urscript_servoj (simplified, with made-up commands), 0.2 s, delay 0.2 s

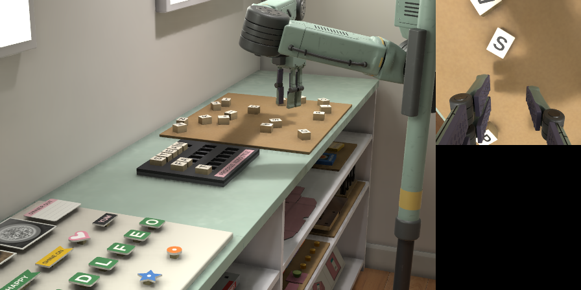R joints -66 102 83 118 76 90 30, 644 44 75, 0 1 -100, 99 13 0, 39. Torso joints 554. Base. Camera -855 1239 547, 80 -52 -30, -54 -84 0
servoj([-1.1564, 1.7839, 1.4550, 2.0633, 1.3315, 1.5771, 0.5172])
rq_move(172)
set_torso([0.554])
set_base([0.000, 0.000, 0.0000])

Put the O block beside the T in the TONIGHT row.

servoj([-0.8026, 1.7919, 1.5086, 1.8852, 1.3408, 1.5608, 0.4872])
